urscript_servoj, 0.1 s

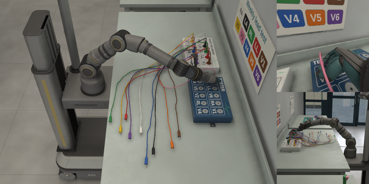R joints 9 36 -20 71 68 36 -10, 685 -131 912, 47 58 -66, 79 -62 2, 3, tips 16 28 91, 15 48 91, 5 38 53. Torso joints 358. Base. Camera 332 -1189 1917, -1 69 -72, 100 1 -1
servoj([0.1651, 0.6278, -0.3424, 1.2349, 1.1915, 0.6268, -0.1685])
rq_move(246)
set_thumb([0.016, 0.028, 0.091])
set_index([0.015, 0.048, 0.091])
set_middle([0.005, 0.038, 0.053])
set_torso([0.358])
set_base([0.000, 0.000, 0.0000])

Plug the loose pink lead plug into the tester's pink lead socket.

servoj([0.1656, 0.6290, -0.3371, 1.2438, 1.1976, 0.6212, -0.1770])
rq_move(255)
set_thumb([0.015, 0.040, 0.085])
set_index([0.017, 0.036, 0.084])
